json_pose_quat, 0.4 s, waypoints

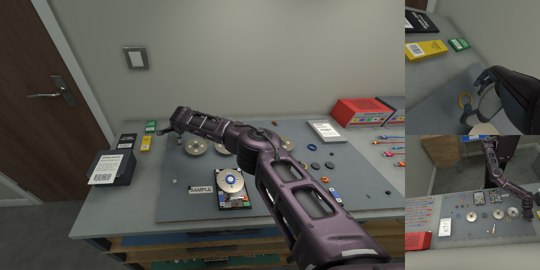R 651 80 870, 0 0 -100, 96 27 0, 26, tips 13 13 90, 13 66 92, 5 36 62, -8 34 55, -18 33 51. Base. Camera 135 -4 1367, 73 -4 -68, -5 -100 0
{"arm": {"position": [0.651, 0.080, 0.870], "rotation": [0.003, -0.605, -0.796, 0.000], "gripper": 0.026, "thumb": [0.013, 0.013, 0.090], "index": [0.013, 0.066, 0.092], "middle": [0.005, 0.036, 0.062], "ring": [-0.008, 0.034, 0.055], "little": [-0.018, 0.033, 0.051]}, "base": [0.000, 0.000, 0.000]}

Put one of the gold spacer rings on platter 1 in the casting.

{"arm": {"position": [0.651, 0.074, 0.849], "rotation": [0.001, -0.605, -0.796, 0.000], "thumb": [0.013, 0.012, 0.090], "index": [0.013, 0.067, 0.091], "little": [-0.017, 0.033, 0.050]}}
